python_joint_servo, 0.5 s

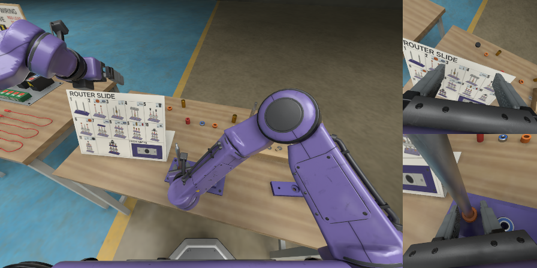R joints 115 -13 48 113 23 76 115, 438 83 49, 75 16 -64, 21 -98 0, 41. L joints 161 59 38 111 71 70 31, 573 311 371, 71 5 -71, 7 -100 0, 94. Torso joints 685. Base. Head 0 50. Camera 127 0 636, 64 0 -77, 0 -100 0
right.servo_j([2.008, -0.225, 0.843, 1.966, 0.393, 1.334, 2.009])
right.gripper.move(0.041)
left.servo_j([2.808, 1.023, 0.658, 1.946, 1.234, 1.226, 0.536])
left.gripper.move(0.094)
torso.move(0.685)
base.move(0.000, 0.000, 0.000)
head.move(-0.001, 0.872)

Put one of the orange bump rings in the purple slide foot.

right.servo_j([2.040, -0.214, 0.872, 2.015, 0.407, 1.357, 2.006])
right.gripper.move(0.042)
left.servo_j([2.811, 1.024, 0.658, 1.947, 1.233, 1.227, 0.535])
